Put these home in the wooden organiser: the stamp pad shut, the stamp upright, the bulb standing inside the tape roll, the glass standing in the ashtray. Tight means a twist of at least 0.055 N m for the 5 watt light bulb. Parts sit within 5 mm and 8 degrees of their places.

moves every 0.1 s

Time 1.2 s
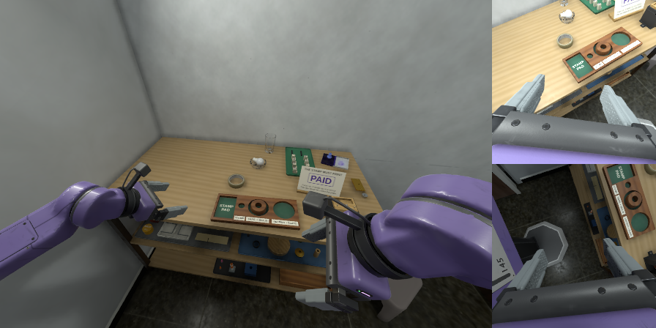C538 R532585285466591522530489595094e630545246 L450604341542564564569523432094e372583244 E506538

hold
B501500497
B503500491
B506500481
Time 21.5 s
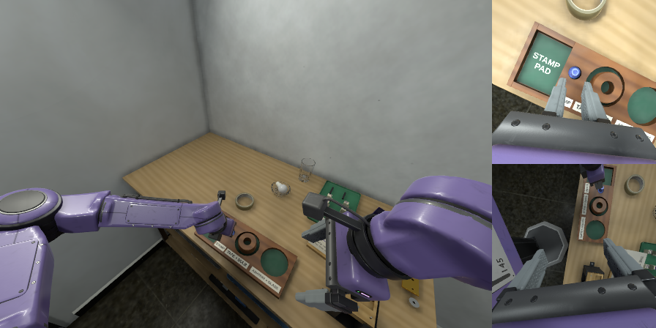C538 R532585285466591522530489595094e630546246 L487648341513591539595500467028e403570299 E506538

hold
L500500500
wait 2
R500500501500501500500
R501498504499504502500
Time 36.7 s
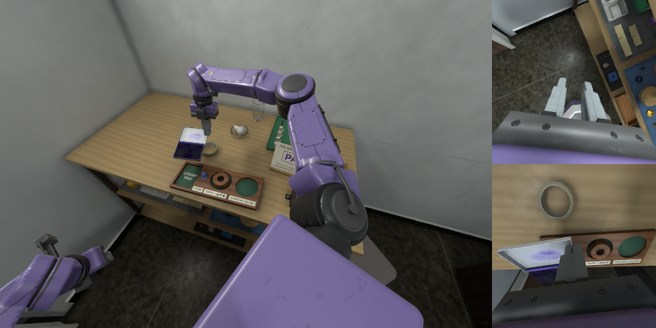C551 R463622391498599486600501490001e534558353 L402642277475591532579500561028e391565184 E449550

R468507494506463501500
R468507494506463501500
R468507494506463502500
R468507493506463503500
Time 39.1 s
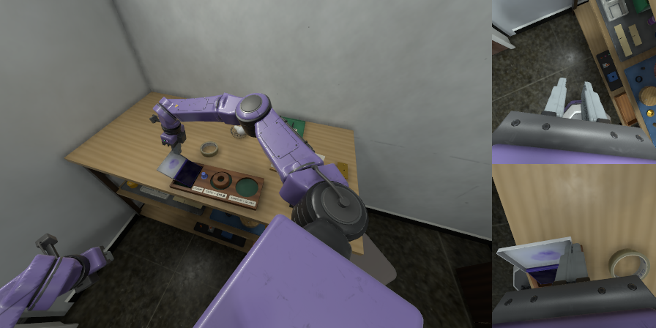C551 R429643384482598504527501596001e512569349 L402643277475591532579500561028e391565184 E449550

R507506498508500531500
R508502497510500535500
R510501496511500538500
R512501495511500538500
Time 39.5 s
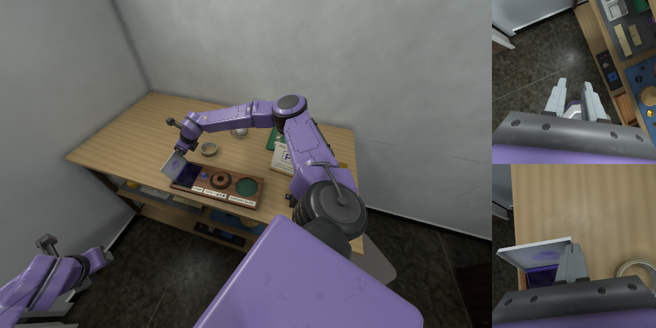C551 R431645384445582515527500596001e536572355 L402642277475591532579500561028e391565183 E449550

R512502495510500536500
R512503494508499533500e548528493
R511503493507498529500
R510504494506498524500
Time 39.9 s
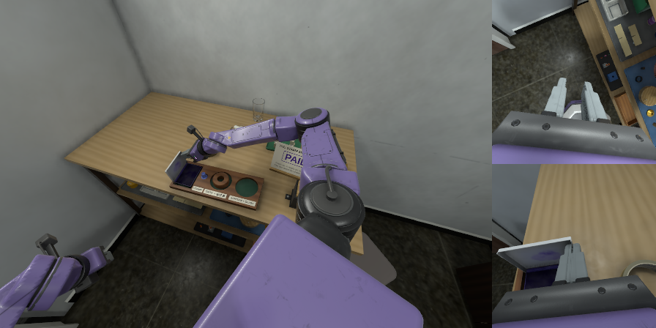C551 R435646383421557522527501596001e554581353 L402642277475591532579500561028e391565184 E449550

R509503496505499517500
R506503498
hold
hold
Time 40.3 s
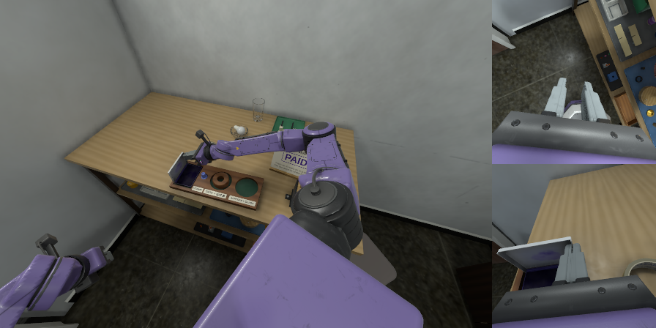C551 R437646382413543523526500597001e560591350 L402642277475591532579500561028e391565184 E449550

hold
hold
R500502500500500500513
hold
R500502500
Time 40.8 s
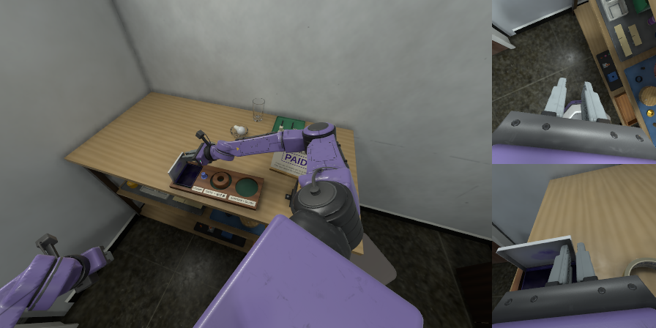C551 R437646382413543523526500597014e561591350 L402642277475591532579500561028e391565184 E449550

hold
hold
hold
R507494498499500498500
R513488496499500497500
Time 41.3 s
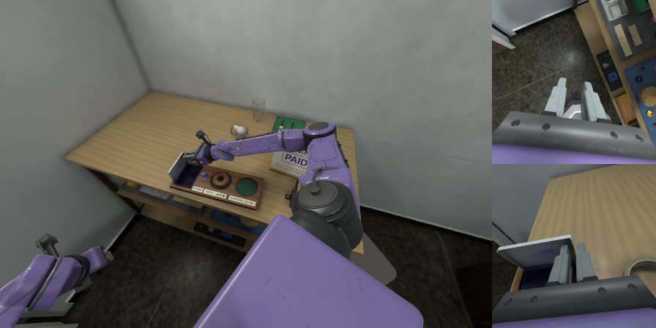C551 R438645381413544523526500597014e561591350 L402642277475591532579500561028e391565183 E449550

R511482495498501493500
R506481494497501489500
R500478495496501486500
R498475494495500482500
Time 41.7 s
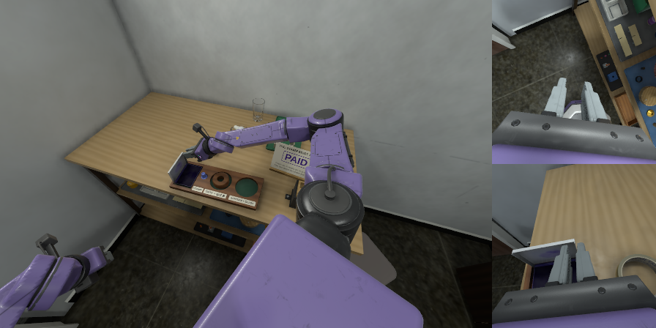C551 R440639380419555522527500596014e562581351 L402642277475591532579500561028e391565184 E449550

R493474490494500480500e482472507 Le500501500
R482479483494499479500
R471488477494500479500
R462496474494500480500
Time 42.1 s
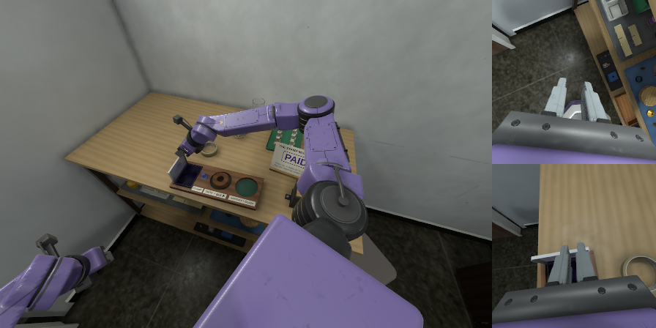C551 R434633374435574518527501596014e553572354 L402642277475591532579500561028e391566184 E449550

R459502473495500481500
R464509474496500483500
R476516477497500486500
R495522483
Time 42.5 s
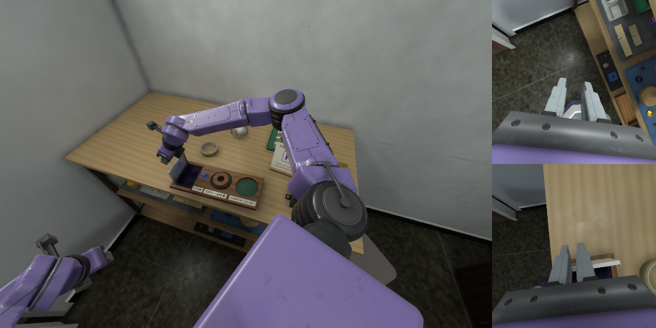C551 R423636366451586514527500596014e533568355 L402643277475591532579500561028e391566184 E449550

R513523488499501496500
R526517491
R532511491
R533510490
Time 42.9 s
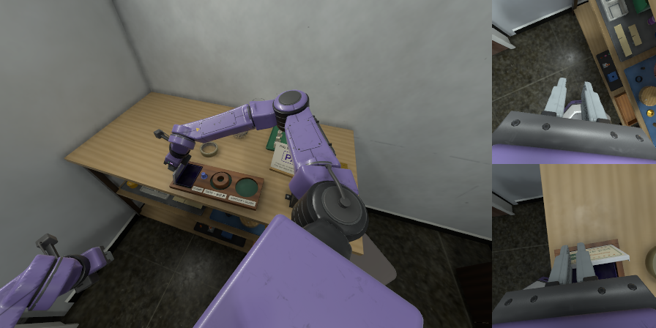C551 R431642362453587514528500596014e536569355 L402643277475591532579500561028e391566183 E449550

R530513490
R527518492
R524523493
R519527494
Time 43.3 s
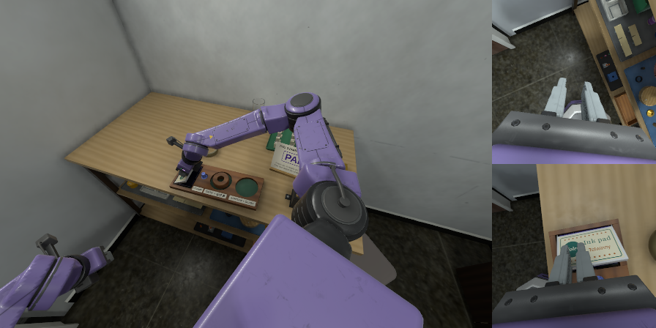C551 R440648359452587514528500596014e544571355 L402643277475591532579500561028e391566183 E449550

R514529496
R508524498
R504518499
R502510499
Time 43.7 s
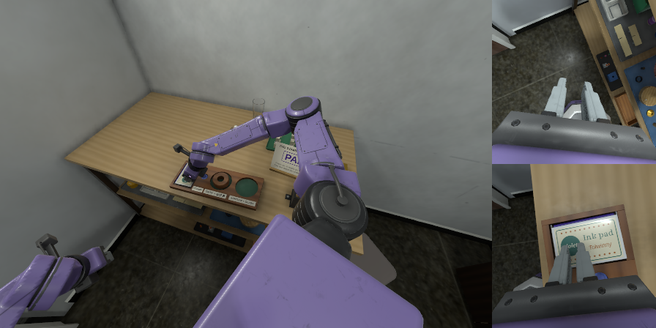C551 R443655359452587514527500596014e546574355 L402643277475591532579500561028e391566184 E449550

hold
hold
R502494502499500499503
R503484506499502498526
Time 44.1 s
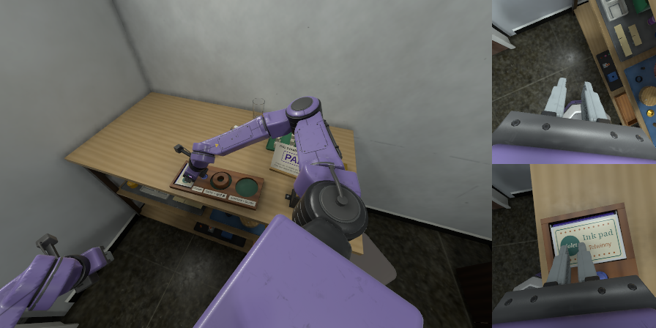C551 R443655359453587514528500596031e546574355 L402643277475591532579500561028e391566184 E449550

R509477522499507497500
R516476537498512495528
R524483551497517493500
R527490558496519492526e507497499
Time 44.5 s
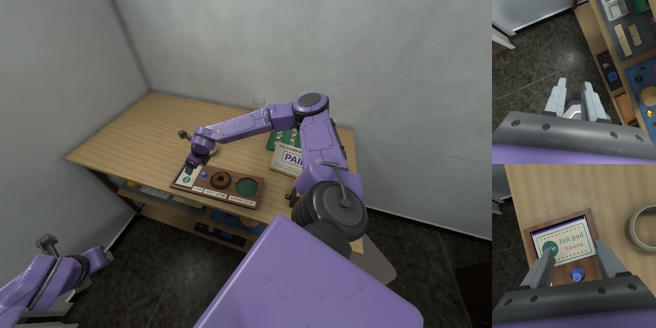C551 R449648372460590518541500591082e549571355 L402642277475591532579500561028e391566184 E449550

R528495561496520492500
R528496561495520492500
R527497558495520492500
R526499554495519493500
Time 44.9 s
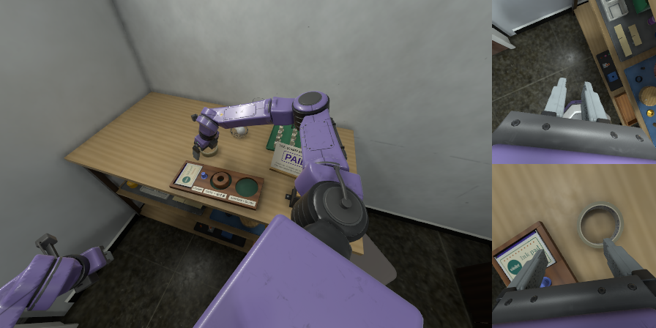C551 R458647392473594520562501579094e549570354 L402642277475591532579500561028e391566183 E449550

R521506543497515494500
R514512530498511496500
R508512516
hold
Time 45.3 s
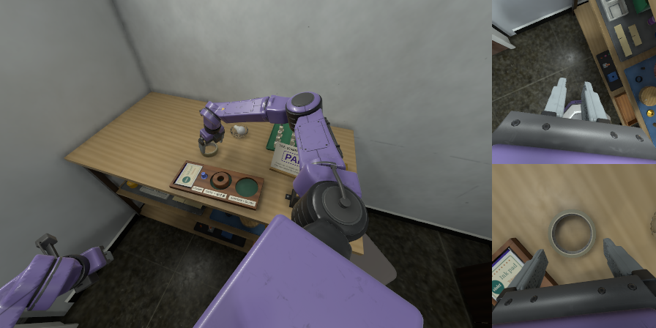C551 R463650402480596520571500571094e545571355 L402642277475591532579500561028e391565183 E449550

hold
hold
R497507501
R493514503
R489519506500500501500
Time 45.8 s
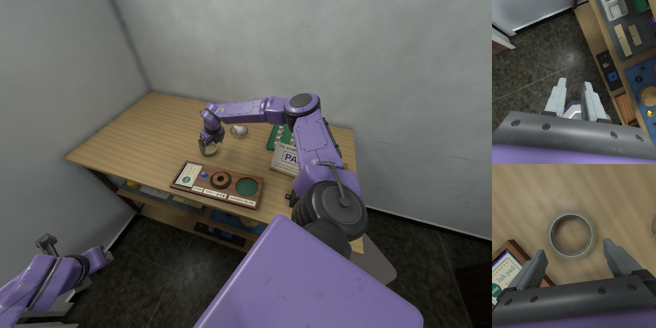C551 R462652403480596520571500571094e543572355 L402642277475591532579500561028e391566184 E449550

R487518509
R488514511
R489508510
R492504507
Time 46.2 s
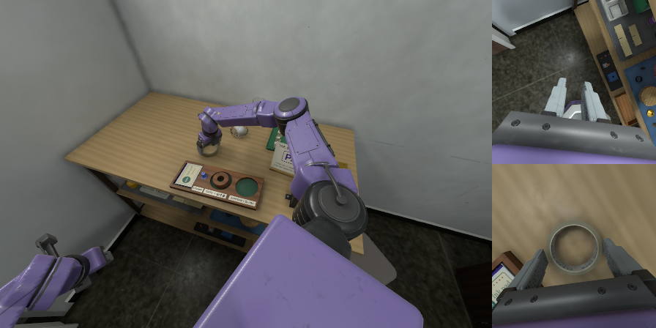C551 R458657406479596520571500571094e537575355 L402642277475591532579500561028e391566183 E449550

hold
hold
hold
R500500500500500500460
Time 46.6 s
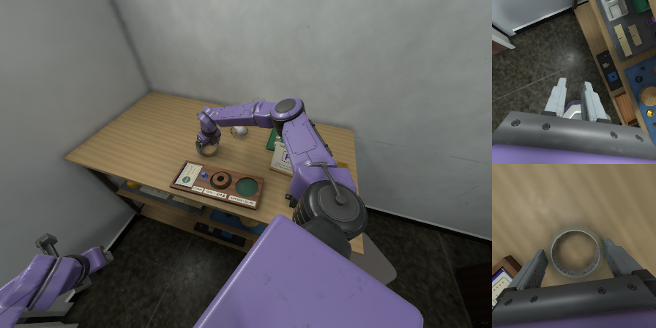C551 R457658407479596520571500571094e535575355 L402642277475591532579500561028e391566183 E449550

R500500500500500500460
R500500500500500500490
R500500500500500500490
R500500500500500500490
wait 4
R501490498
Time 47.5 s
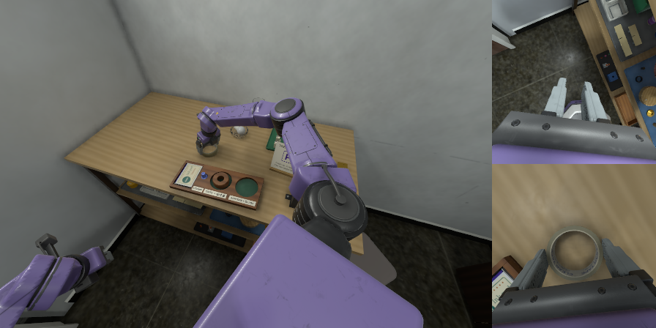C551 R457658407479596520571500571090e535575355 L402642277475591532579500561028e391566183 E449550

R503481494
R508471482
R514469468
R518471455
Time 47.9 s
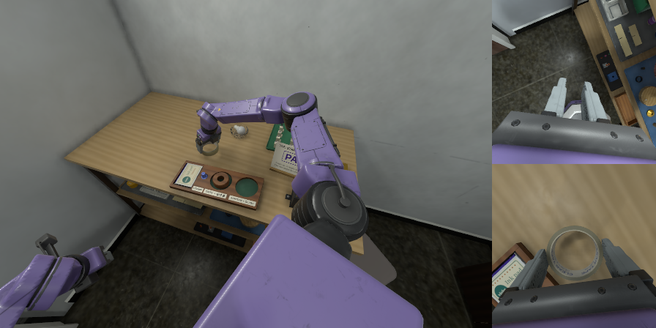C551 R460649400479596521571500571090e542571355 L402642277475591532579500561028e391566183 E449550

R521476448
R522482444
R523485443
R523489442
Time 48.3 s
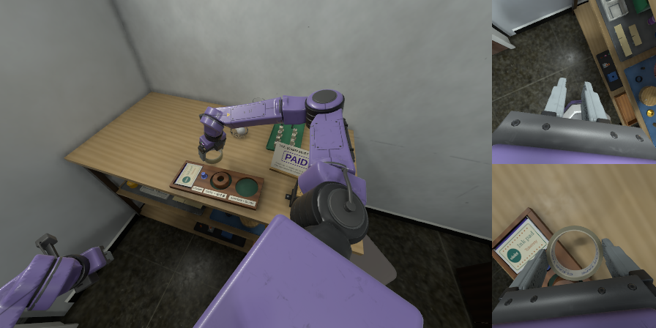C551 R468642382479595521571500571090e557568353 L402642277475591532579500561028e391566183 E449550

R523492442
R523500443
R521507447
R516515460
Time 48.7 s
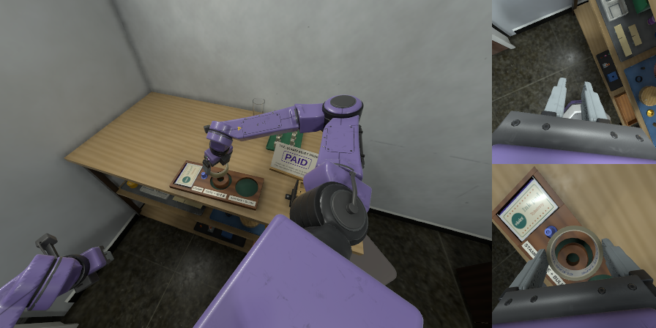C551 R475642363479596521571500571090e568570350 L402642277475591532579500561028e391566184 E449550

R510519475
R505515488
R502509495
hold
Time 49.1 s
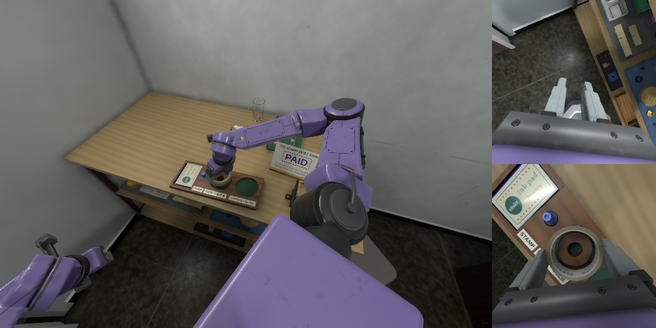C551 R477647358479596520571500571090e569571349 L402642277475591532579500561028e391566183 E449550

hold
hold
R500505500
R499510501
R499516501501501500500
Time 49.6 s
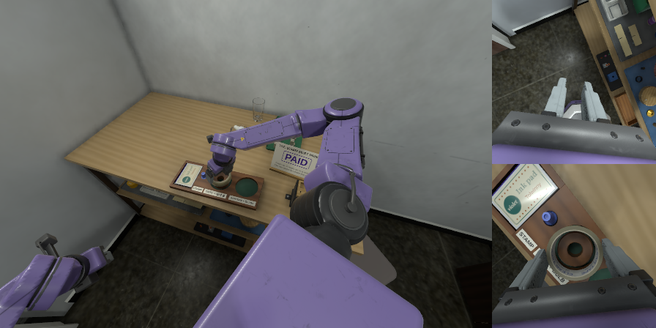C551 R477648359479596520571500571090e569571349 L402642277475591532579500561028e391566183 E449550

R500518500
R500519500
R501518500500500500500
R500512500
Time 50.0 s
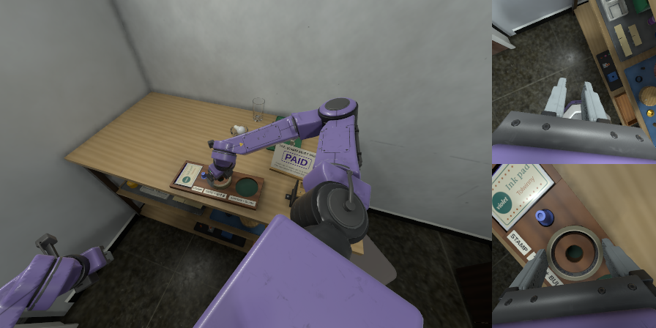C551 R477655359480596521571500570090e567572350 L402642277475591532579500561028e391566183 E449550

R500506499
hold
hold
hold
hold
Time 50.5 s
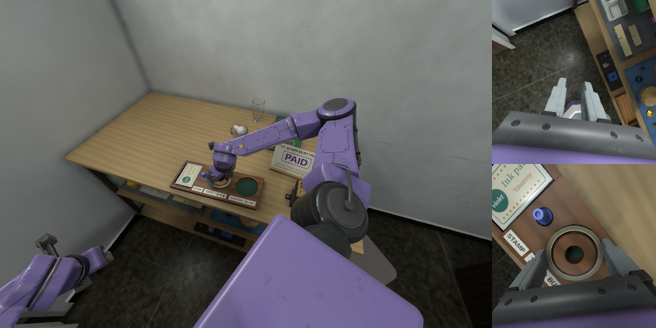C551 R477656359479596521571500570090e566572350 L402642277475591532579500561028e391566183 E449550

R500500500500500500510
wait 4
R500500500
hold
hold
R503490499
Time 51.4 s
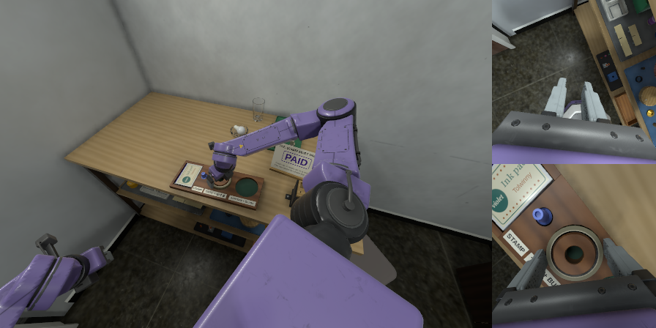C551 R477656359479596521571500570094e566572350 L402642277475591532579500561028e391566183 E449550

R506479500501500500494
R509470514502499500500
R512469532504499500494
R513476550506499501500
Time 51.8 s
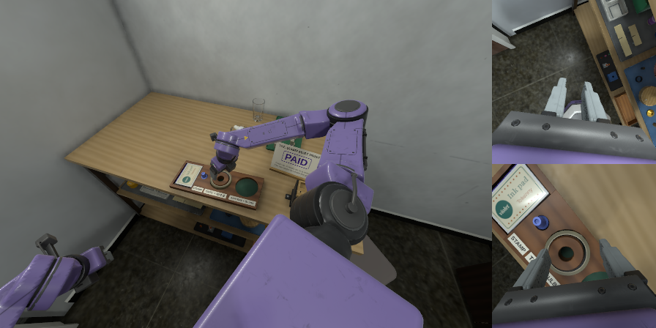C551 R480647365479595524571498571082e572572348 L402642277475591532579500561028e391566184 E449550

R514485561507499501493
R514492566508498501500
R514494567508498501493
R514494567508498501500
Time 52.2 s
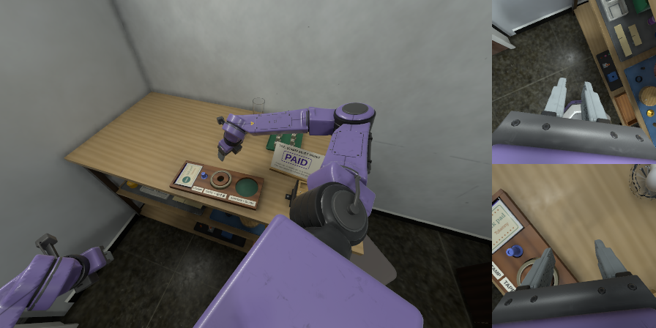C551 R485644387477592531569493572068e575573346 L402642277475591532579500561028e391566183 E449550

R514493567508499501493
R514493567508499501500
R514493567508499501500
R514494567508498501500
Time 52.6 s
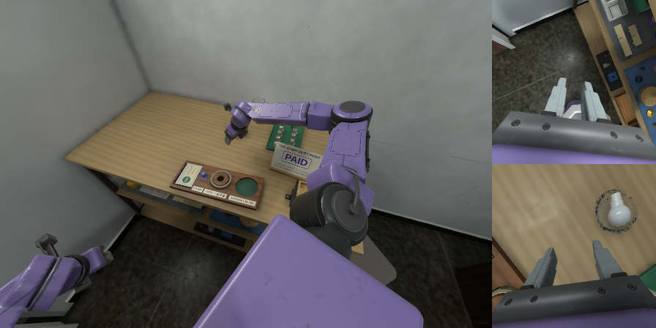C551 R489641410475589539568488572061e573572347 L402642277475591532579500561028e391566183 E449550

R514494567509498501500e486499507
R513496565509498502500e483500509
R513499562508499502500e479501510
R510506549506499501500
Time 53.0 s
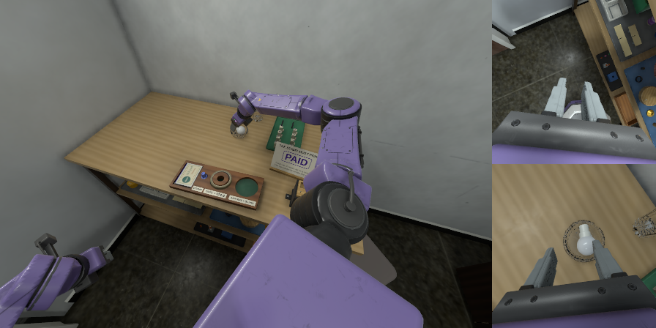C551 R494640432473585546567483572061e568571350 L402642277475591532579500561028e391566183 E449550

R506513533504500501500
R502512517
R501507507502500500500
hold
